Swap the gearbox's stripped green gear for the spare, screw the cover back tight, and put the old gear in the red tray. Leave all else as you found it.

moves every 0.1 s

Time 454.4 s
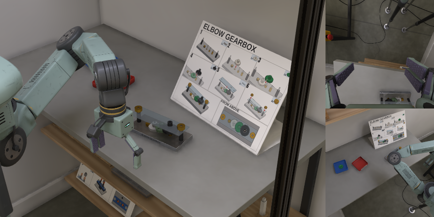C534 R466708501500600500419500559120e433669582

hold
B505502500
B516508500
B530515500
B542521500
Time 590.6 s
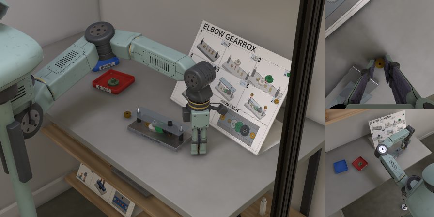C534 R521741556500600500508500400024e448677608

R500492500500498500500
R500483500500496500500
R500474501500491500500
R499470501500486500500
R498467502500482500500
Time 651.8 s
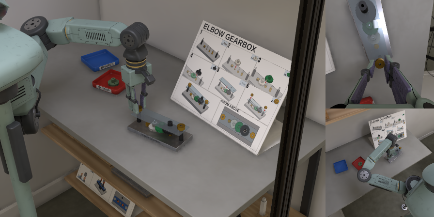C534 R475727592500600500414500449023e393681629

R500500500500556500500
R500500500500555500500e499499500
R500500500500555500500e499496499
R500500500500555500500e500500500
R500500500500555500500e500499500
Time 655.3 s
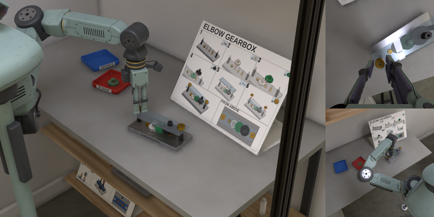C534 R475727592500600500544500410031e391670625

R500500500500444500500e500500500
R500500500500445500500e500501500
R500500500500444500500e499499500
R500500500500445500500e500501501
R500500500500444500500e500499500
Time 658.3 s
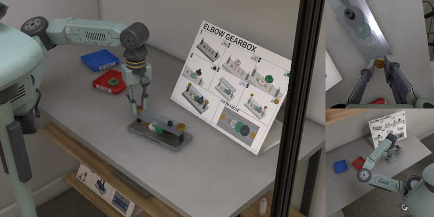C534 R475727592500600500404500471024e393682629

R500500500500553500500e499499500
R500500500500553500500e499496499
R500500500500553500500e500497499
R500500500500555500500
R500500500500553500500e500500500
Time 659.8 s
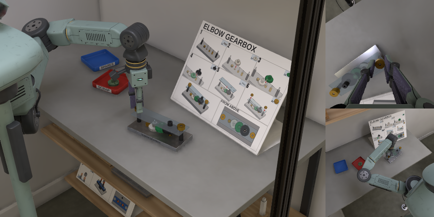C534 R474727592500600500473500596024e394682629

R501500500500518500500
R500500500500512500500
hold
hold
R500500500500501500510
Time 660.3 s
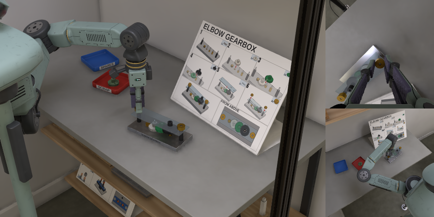C534 R475727592500600500487500599024e394684629

R500500500500501500507
hold
hold
R500498500500500500503
R500490500e497486497
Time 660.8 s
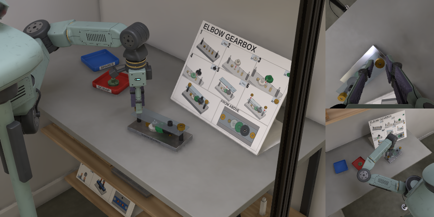C534 R475726592500600500487500599034e394684629

R499480500500500500520e495472493
R497467499e495471492
R495457497500500500531e497476493
R492454495e497478493
R490458493500500500522e496480493
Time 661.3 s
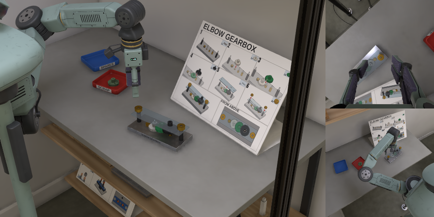C534 R472706590500600500487500599066e392670626

R491467494
R493479496
R497489498
R499497499
hold
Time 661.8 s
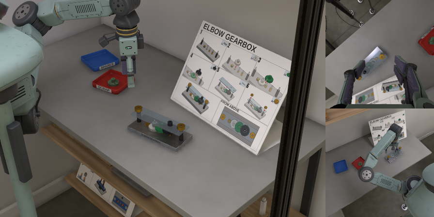C534 R469698589500600500487500599074e391665624

hold
hold
hold
hold
hold
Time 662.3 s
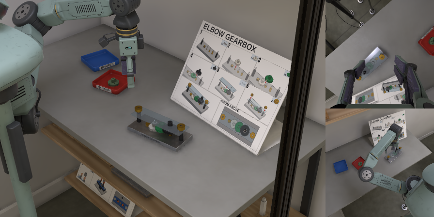C534 R469698589500600500487500599074e391666624

hold
hold
hold
hold
hold
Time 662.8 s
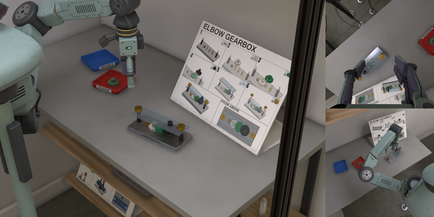C534 R469698589500600500487500599074e391666624

done
